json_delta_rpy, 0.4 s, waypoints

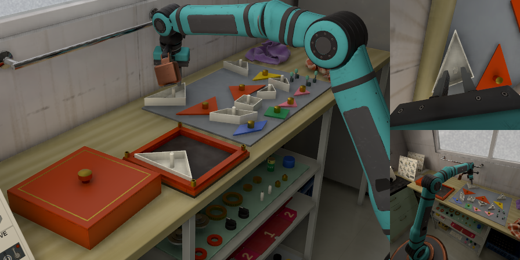R 925 -138 882, 9 -19 -98, -89 -45 0, 28. Base. Camera -25 1103 1507, 51 -73 -46, -82 -57 1

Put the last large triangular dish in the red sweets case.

{"arm": {"position": {"x": -0.6, "y": 0.1, "z": -25.6}, "rotation": {"roll": 0.0, "pitch": 0.0, "yaw": -0.1}}, "base": {"forward": -0.1, "left": 0.2, "turn_left": 0.0}}
